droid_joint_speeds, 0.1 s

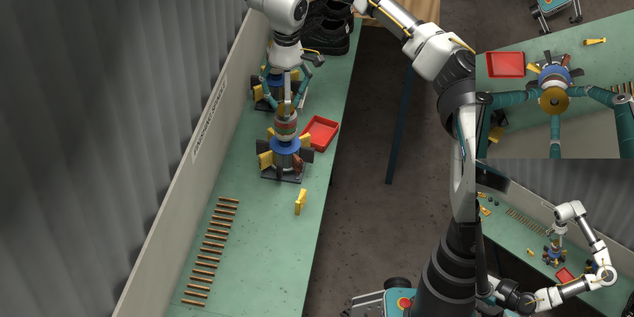R joints 116 50 -85 104 -72 107 -159, 468 -178 210, 0 0 -100, 81 58 0, 37, tips 0 -25 199, 22 12 199, -21 13 199. Torso joints 262. Camera 435 956 1195, 10 -69 -71, -99 -10 -4

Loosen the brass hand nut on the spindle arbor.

[0.16, 0.02, -0.23, 0.01, 0.07, -0.12, 1.53, 0.78, 0.000, 0.000, 0.000, 0.015, 0.000, 0.002, 0.000, 0.000, 0.000, 0.004]
